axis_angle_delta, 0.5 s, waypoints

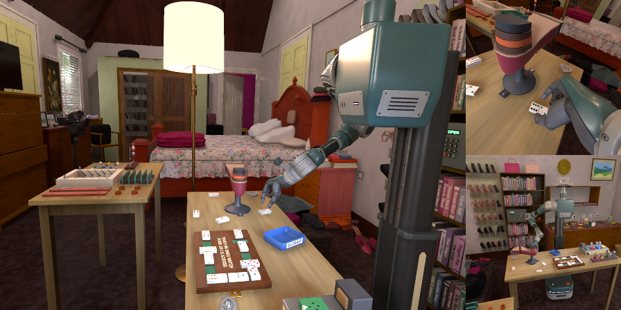R 243 -349 846, 37 13 -92, 37 -93 1, 21, tips 15 21 124, 15 72 126, 6 43 74, -10 40 66, -21 39 59. Base. Camera 411 699 1217, -2 -99 -17, -100 2 3

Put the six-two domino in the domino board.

position: 0.1 -0.2 -2.4; gripper: 2.2; thumb: 0.1 0.0 0.0; index: 0.0 -0.1 0.0; middle: 0.0 0.0 -0.1; ring: 0.0 0.0 0.0; little: 0.0 0.0 0.0
base: 0.0 -0.1 0.0
